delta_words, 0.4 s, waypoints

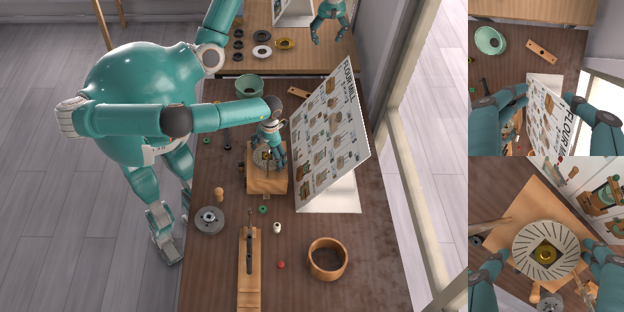R 76 1109 869, -1 100 -1, 69 0 -73, 115, tips 0 -67 146, 12 65 147, -12 64 147. L 294 869 1193, 1 100 -1, 100 -1 -1, 54, tips 0 36 145, 12 -35 146, -12 -35 147. Base. Camera 1221, -3 79 62, 100 3 0

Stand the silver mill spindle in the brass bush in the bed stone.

R up 17 close 1t500502500i500498500m500499500 L right 0 tipaway 0 open 1t500501500i500500500m500500500 B500500500
